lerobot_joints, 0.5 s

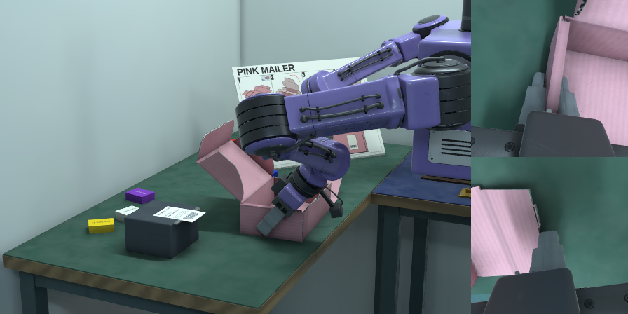R joints 95 66 65 114 -72 -82 70, 439 -279 47, 0 3 -100, 2 -100 -3, 0. L joints 83 31 62 122 -124 -93 139, 442 70 24, 62 1 -78, 2 -100 0, 14. Torso joints 805. Base. Camera -125 1537 632, 38 -88 -28, -92 -40 -1
{"right_j1.pos": 94.8, "right_j2.pos": 66.4, "right_j3.pos": 65.0, "right_j4.pos": 114.0, "right_j5.pos": -71.9, "right_j6.pos": -82.1, "right_j7.pos": 70.1, "right_grip.pos": 0, "left_j1.pos": 83.4, "left_j2.pos": 30.8, "left_j3.pos": 61.9, "left_j4.pos": 122.4, "left_j5.pos": -124.4, "left_j6.pos": -92.8, "left_j7.pos": 138.8, "left_grip.pos": 14, "t1.pos": 804.7, "forward.pos": 0.0, "left.pos": 0.0, "turn_left.pos": 0.0}

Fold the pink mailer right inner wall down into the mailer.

{"right_j1.pos": 92.4, "right_j2.pos": 67.9, "right_j3.pos": 68.6, "right_j4.pos": 112.9, "right_j5.pos": -63.8, "right_j6.pos": -73.7, "right_j7.pos": 59.9, "right_grip.pos": 0, "left_j1.pos": 82.2, "left_j2.pos": 29.9, "left_j3.pos": 60.9, "left_j4.pos": 120.8, "left_j5.pos": -127.2, "left_j6.pos": -92.4, "left_j7.pos": 139.6, "left_grip.pos": 11, "t1.pos": 802.9, "forward.pos": 0.0, "left.pos": 0.0, "turn_left.pos": 0.0}
